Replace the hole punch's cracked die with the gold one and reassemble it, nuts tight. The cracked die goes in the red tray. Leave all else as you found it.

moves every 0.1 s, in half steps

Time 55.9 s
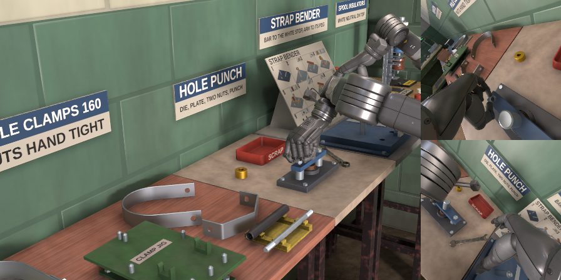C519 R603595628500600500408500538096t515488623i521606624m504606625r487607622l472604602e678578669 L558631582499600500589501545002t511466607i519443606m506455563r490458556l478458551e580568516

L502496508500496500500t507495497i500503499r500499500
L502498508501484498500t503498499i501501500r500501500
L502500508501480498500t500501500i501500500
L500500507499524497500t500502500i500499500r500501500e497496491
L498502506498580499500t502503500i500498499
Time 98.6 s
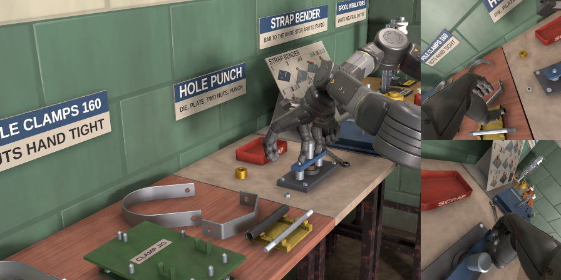C519 R576633608500600501532499595005t517532605i518561608m507544573r490540565l478539559e629561626 L544608541500600500592500462046t515484625i521423626m504422625r487422622l473420609e582567453

Rt501508496i502489494m500500497
R502496501500480500500t501509496i502489495m500500497r500500497l501501497
R501496503500436500500m500500497r500500497l501501498
R501496503499398502500m500500497l500500498e545474548
R501496503499382502500t502509496m500500497r500500497l500500498
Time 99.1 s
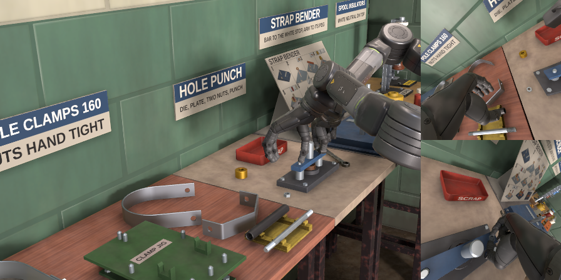C519 R576633608500600500484500599004t517533606i518560608m507544568r491540561l479540555e633558631 L544608540500600500593500462046t515484625i521423626m504422625r487422622l473420609e582567453

R499498504500380500500m500500497l500500498
R498498503500380500500m500500497r499501497l500501498
R499498502500380500500e577512579
R499498502500380500500m500500497l500501498
R498496499500386500500
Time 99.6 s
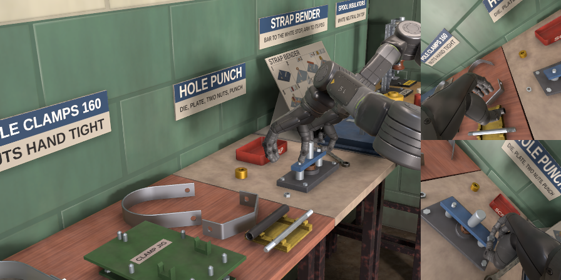C519 R576633609501600500407500536003t518533606i518559608m507544564r490541557l478541552e652559650 L544608541500600500593500462046t515484625i521423626m504422625r487422622l473420609e582567453

R498496499500402500500m500501498r500501499l500501499
R498498499500412500500e539526535
R498498499499426502500t500505498i501495498
R499496497499442502500t499500500i500499500m500499501r500499501l500499500
R501496498499478502500t500499500i500501500
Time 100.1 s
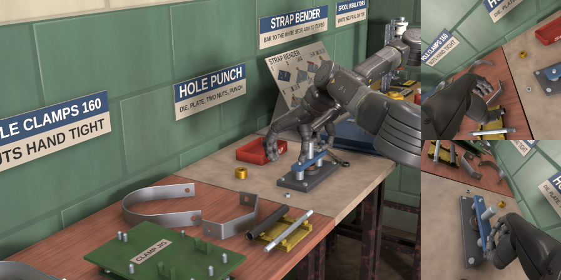C519 R575632608500600500404500472005t518532607i518560608m507544563r490541557l478541551e661566659 L544608541500600500593500462046t515484625i521423626m504422625r487422622l473420609e582567453

R501498498501526498500t500498500i500501500
R503498499501562498500t500498499i500502499
R504498498500582500500t500497499i500503499
R503498499500596500500t499494501i499506499m500500504r500500502l501499503
R503500499502606501500t499496500m500500506r500498503
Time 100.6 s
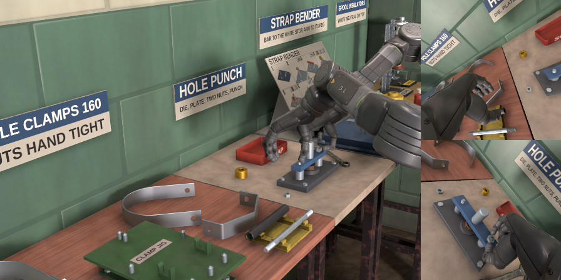C519 R576632608500600499405501532012t517527606i518565607m507544566r490540559l478540553e656561655 L544608541500600500593500462046t515484625i521423626m504422625r487422622l473420609e582567453

R504498498502616501500t500499500m500499507r500500506
R506498499500620500500m499500506r500500504l500500505
R504498498501620498500m499500504r500500503e420488414
R505498496501622498500m500501503r500500502
R505498496501620498500r500500502l500500502
